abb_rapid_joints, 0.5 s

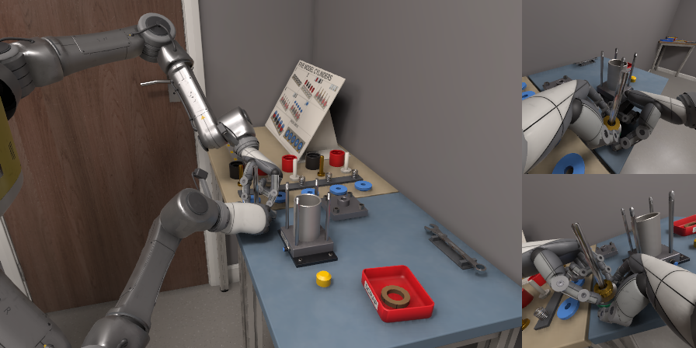R joints 27 22 -55 109 -10 -59 118, 618 50 16, 31 75 -59, 92 -38 0, 27, tips 14 20 134, 16 78 135, 7 48 68, -11 47 60. L joints 89 53 -120 103 47 9 90, 619 51 46, -34 -51 -79, -83 55 0, 17, tips 15 -26 134, 17 -71 135, 7 -48 69, -11 -45 61. Torso joints 653. Base. Camera 444 -740 500, 21 89 -42, 97 -24 -2
T_ROB_R: MoveAbsJ [27.3,21.7,-55.1,109.4,-10.1,-59.3,118.5], vmax, fine, tool0;
T_ROB_R: g_MoveTo 26.8;
T_ROB_R: Set_thumb [13.6,20.0,133.7];
T_ROB_R: Set_index [16.1,77.6,135.2];
T_ROB_R: Set_middle [7.2,48.4,67.5];
T_ROB_R: Set_ring [-10.6,46.8,60.3];
T_ROB_L: MoveAbsJ [89.4,53.0,-120.2,103.4,46.7,8.7,90.0], vmax, fine, tool0;
T_ROB_L: g_MoveTo 17.2;
T_ROB_L: Set_thumb [14.5,-26.1,134.1];
T_ROB_L: Set_index [16.8,-71.3,135.4];
T_ROB_L: Set_middle [7.4,-47.7,69.0];
T_ROB_L: Set_ring [-10.6,-44.9,61.4];
Set_torso [653.3];
Set_base [0.0,0.0,0.0];

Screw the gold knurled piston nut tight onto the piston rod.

T_ROB_R: MoveAbsJ [27.3,21.8,-55.1,109.5,-10.6,-59.1,118.4], vmax, fine, tool0;
T_ROB_R: g_MoveTo 11.9;
T_ROB_R: Set_thumb [15.6,46.0,127.7];
T_ROB_R: Set_index [19.9,51.7,127.7];
T_ROB_R: Set_middle [7.2,48.4,67.4];
T_ROB_R: Set_ring [-10.6,46.9,60.3];
T_ROB_L: MoveAbsJ [89.8,53.0,-121.0,103.2,46.7,9.3,90.1], vmax, fine, tool0;
T_ROB_L: g_MoveTo 2.5;
T_ROB_L: Set_thumb [16.6,-49.3,128.1];
T_ROB_L: Set_index [20.1,-50.1,128.3];
T_ROB_L: Set_middle [7.4,-48.3,67.4];
T_ROB_L: Set_ring [-10.6,-46.3,60.4];
